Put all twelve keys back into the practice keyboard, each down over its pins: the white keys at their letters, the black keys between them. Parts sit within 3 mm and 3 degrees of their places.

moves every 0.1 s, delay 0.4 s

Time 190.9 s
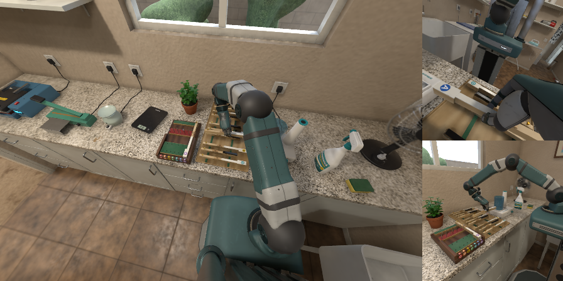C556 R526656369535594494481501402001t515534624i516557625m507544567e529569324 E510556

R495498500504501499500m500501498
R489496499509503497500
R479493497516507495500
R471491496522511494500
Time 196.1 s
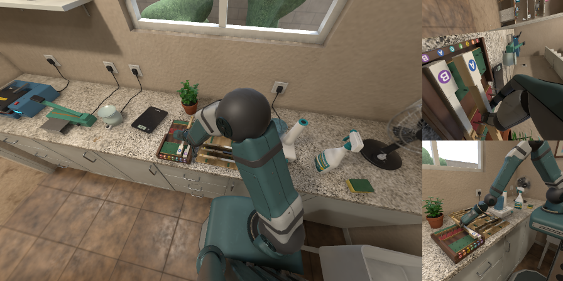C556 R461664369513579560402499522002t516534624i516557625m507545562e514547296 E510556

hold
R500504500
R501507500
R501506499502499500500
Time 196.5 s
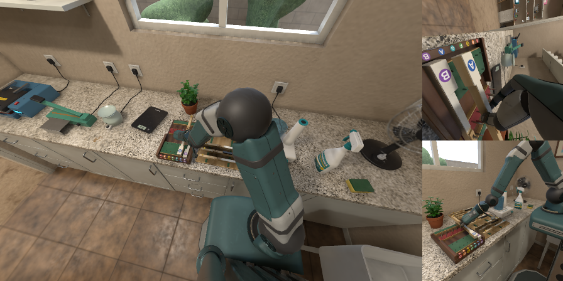C556 R462662369511576564402498520002t516534624i516557625m507545562e514546295 E510556

R501503499503498499500
R500503499
R500504500
R500506500
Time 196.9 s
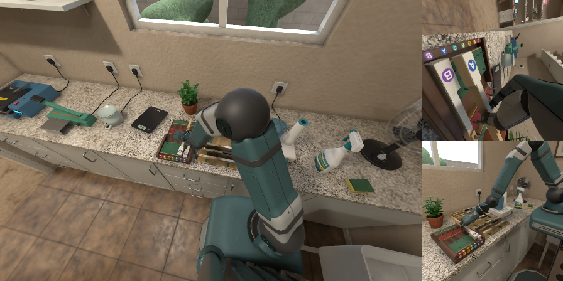C556 R462664369511576564402497520002t516534624i516557625m507545562e514547296 E510556

R500506500
R500506500
R500506500
hold
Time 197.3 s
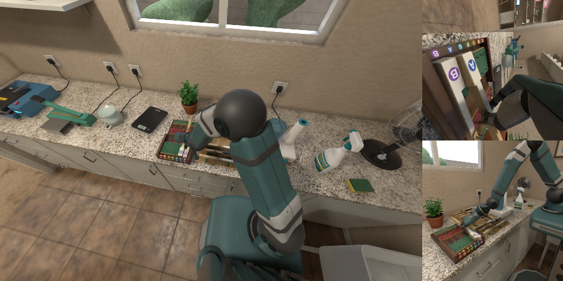C556 R462666368510574566402497518002t516534624i516557625m507545562e513548297 E510556

hold
R500501499
hold
hold
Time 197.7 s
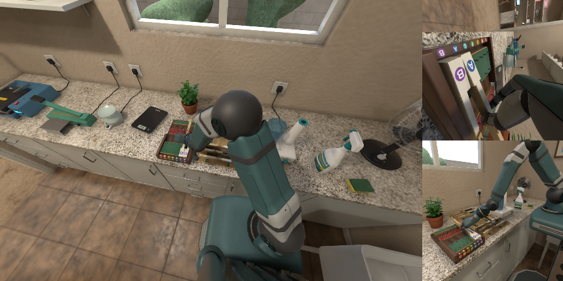C556 R462668369510574566402497518002t515534624i516557625m507545562e511550298 E510556

R500502500
R500503500
R500505500
R500505499
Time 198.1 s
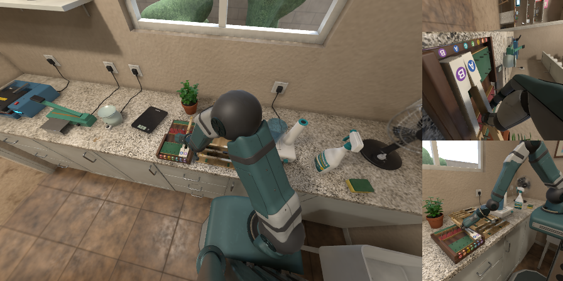C556 R462668369510574566402497518002t515534624i516557625m507545562e511550298 E510556

R500504499
R500503499t501509497i501493498
Rt500503499i500498499
Rt500499500i500501500
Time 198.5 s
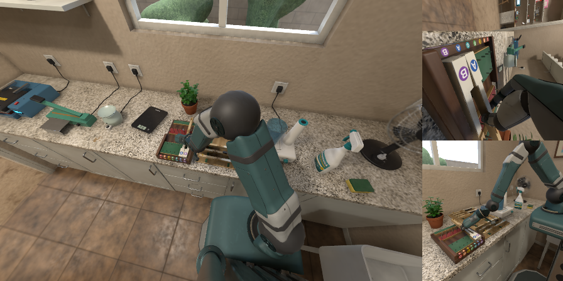C556 R462669369510574566402497518002t515534624i516557625m507545562e511550299 E510556

Rt500497500i499503500
Rt501497500i500503500
R500500500
hold
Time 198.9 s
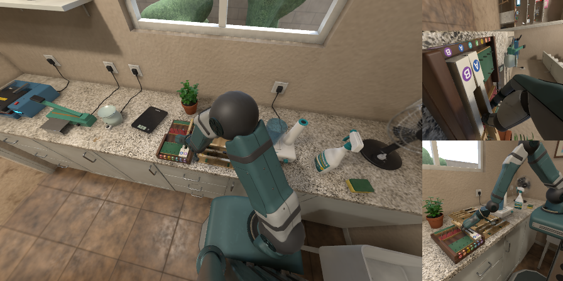C556 R462670369510574566402497518003t515533624i516557626m507545562e510551299 E510556

Rt500498500
R500499500
R500495500t500497500
R500488500t500496501i499502500
R501476500t500498501i499503500m500500502
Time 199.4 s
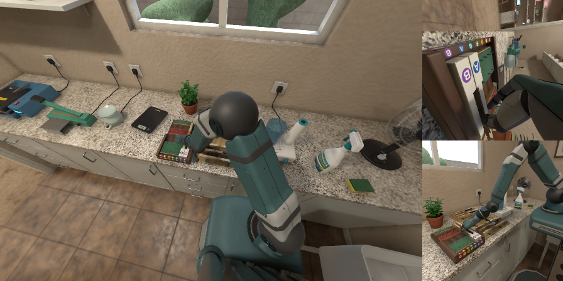C556 R462670368510574566402497518006t515531624i516561626m507545562e510551300 E510556

R500466500t500501500m500497504
R500467500m500500505
R500475500m500498505
R501487500m499500507
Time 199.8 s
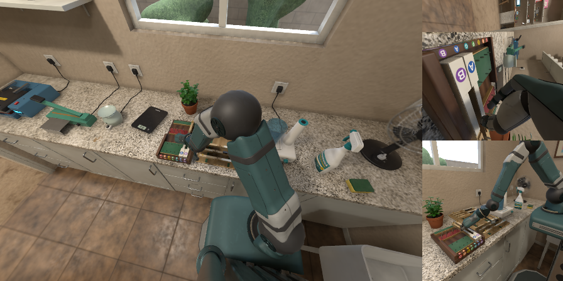C556 R462667368510574566402498518010t515528624i515562626m507545562e511550298 E510556

Rm499500505
Rm500501504
hold
Rm500500502
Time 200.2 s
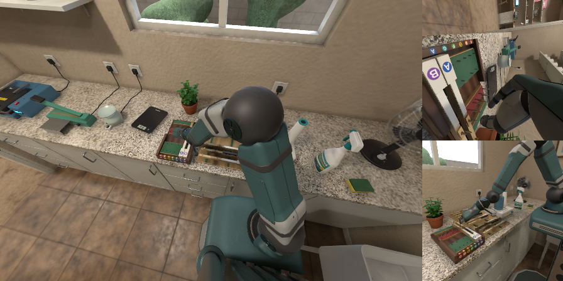C556 R461655369510574566402497518009t515529624i515564626m507543568e517543292 E510556

R504500499499499496500
R510500498497497491500
R519500495493494483500
R527500493489491477500
R532500491486489474500
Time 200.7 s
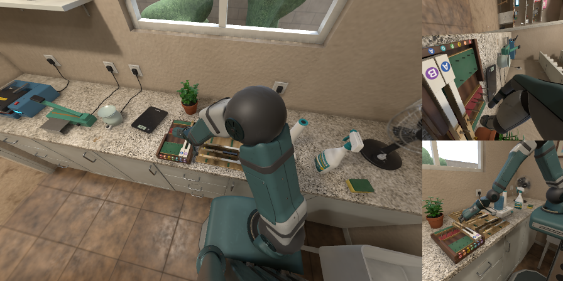C556 R462655368510574566402497518009t515529624i515564626m507543573e517542291 E510556

R534501490484487473500
R534501488482485474500
R534501488480484476500
R534501487478484478500
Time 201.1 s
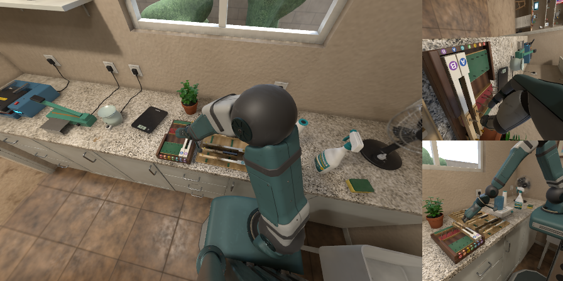C556 R469655366522576561403520510009t515529624i515564626m506543574e520540289 E510556

R534501487477483480500
R533501486476483482500
R532501485474482484500
R531501484473483486500
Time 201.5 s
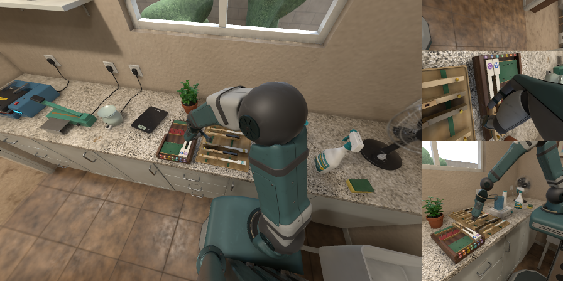C556 R483656361539578549417553482009t515529624i515564626m506543574e523540289 E510556

R529502483471483489500
R528502482470484491500
R527502481469485493500
R526504481469487496500
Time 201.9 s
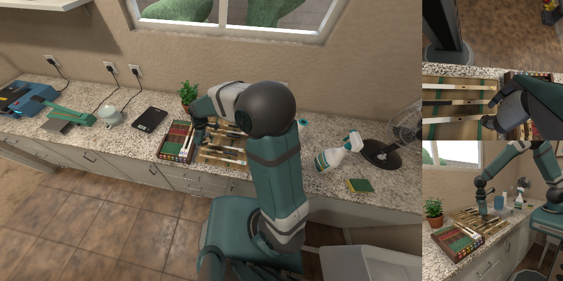C556 R497656354549580533441559444009t515529624i515564626m506543574e522543296 E510556

R523507482471489498500
R518516486476492499500
R512524490483495500500
R506526494490497500500
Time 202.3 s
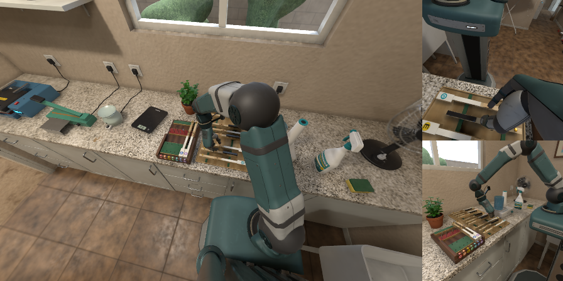C556 R509657346554583511465535413009t515529624i515564626m506543574e521550305 E510556

R502522497
R500513499
hold
hold
